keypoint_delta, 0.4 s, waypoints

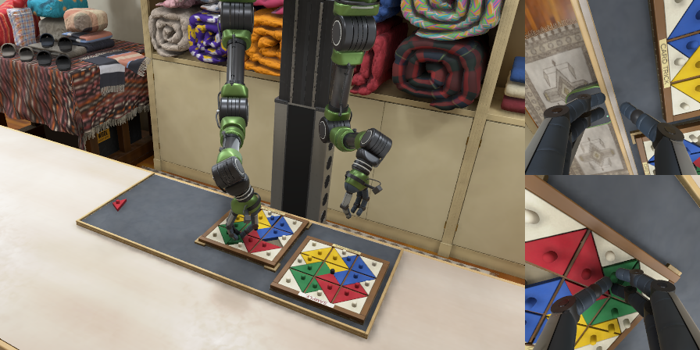R -45 859 1194, -16 99 5, -97 -15 -18, 1, tips 0 -9 145, 12 13 146, -12 5 145. L 316 812 1264, 0 100 0, -75 0 -66, 20, tips 0 19 145, 12 -18 146, -12 -18 146. Base. Camera 1809, 1 48 88, 100 -3 0

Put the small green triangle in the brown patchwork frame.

R483504511522502485530506487t500502499i500495499m500501500 L500501499504499503497499497t500500500i500500500m500501500 B499500500
